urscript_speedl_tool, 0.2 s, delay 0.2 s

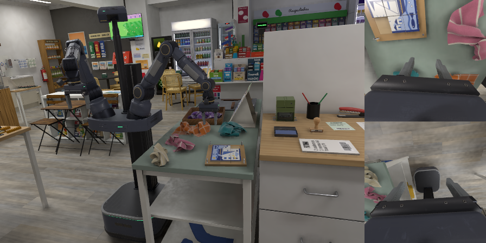R -582 271 1338, 0 100 0, -95 0 32, 110. L 130 444 1427, 0 100 0, -94 0 34, 57. Base. Camera 576, -2 28 96, 100 8 0

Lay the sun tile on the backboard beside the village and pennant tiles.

speedl(in_tool([0.007, 0.000, 0.003, 0.00, 0.00, 0.00]), a=5) # right
rq_move(0) # right
speedl(in_tool([0.006, 0.000, 0.001, 0.00, 0.00, 0.00]), a=5) # left
rq_move(123) # left
set_base([-0.271, -0.002, 0.00])
